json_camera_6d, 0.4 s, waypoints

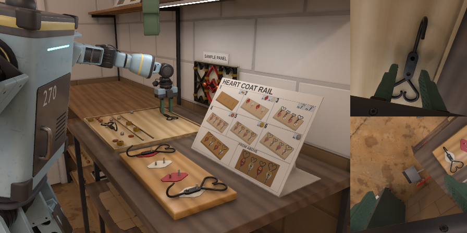R -35 -143 478, 2 96 29, -4 -29 96, 110. L -44 -31 1560, 2 96 28, 87 -15 47, 35. Base. Camera 457, -2 -96 -29
{"right": {"position": [-0.035, -0.143, 0.478], "rotation": [-0.999, 0.029, -0.030, -0.037, -0.288, 0.957], "gripper": 0.110}, "left": {"position": [-0.044, -0.031, 1.560], "rotation": [-0.491, -0.234, 0.839, 0.871, -0.151, 0.468], "gripper": 0.035}, "base": [0.000, 0.000, 0.000]}

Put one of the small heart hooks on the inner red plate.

{"right": {"position": [-0.036, -0.143, 0.477], "rotation": [-0.999, 0.029, -0.030, -0.037, -0.288, 0.957], "gripper": 0.110}, "left": {"position": [-0.044, -0.029, 1.564], "rotation": [-0.489, -0.239, 0.839, 0.872, -0.155, 0.464], "gripper": 0.035}, "base": [0.000, 0.000, 0.000]}
